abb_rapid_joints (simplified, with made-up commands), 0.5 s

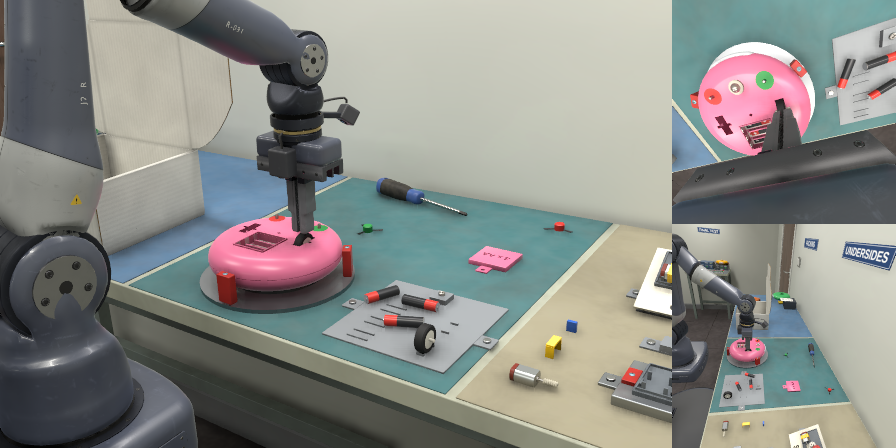R joints 9 18 101 1 61 -10, 418 -57 95, 0 1 -100, 1 -100 -1, 3. Torso joints 398. Base. Camera -317 -677 464, 74 57 -36, 59 -80 -5
MoveAbsJ [9.5,17.8,101.1,0.6,61.3,-10.2], v10, fine, tool0;
g_MoveTo 3.3;
Set_torso [398.0];
Set_base [0.0,0.0,0.0];

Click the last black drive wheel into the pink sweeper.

MoveAbsJ [24.0,8.1,107.1,-0.1,53.8,-24.4], v200, fine, tool0;
g_MoveTo 28.3;
Set_base [-0.1,0.0,0.0];
